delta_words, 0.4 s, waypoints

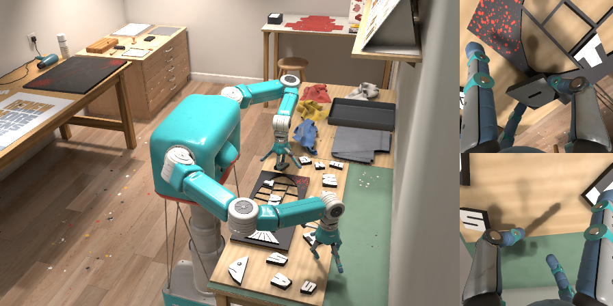R 285 1130 1101, -1 100 -1, 94 1 34, 47, tips 0 -30 124, 94 0 110, 0 30 123, -96 0 108. L 185 1127 1653, 1 100 1, -37 1 -93, 45, tips 0 29 123, 87 0 116, 0 -30 123, -90 0 114. Base. Camera 1212, -2 54 84, 100 4 0

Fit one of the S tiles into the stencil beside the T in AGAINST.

R left 32 down 4 near 44 ccw 22t500500500i503500497m500500500r501500500 L left 41 down 2 near 98 tipnear 1 ccw 36 close 15t500495499i504500497m500506498r498500499 B500500500
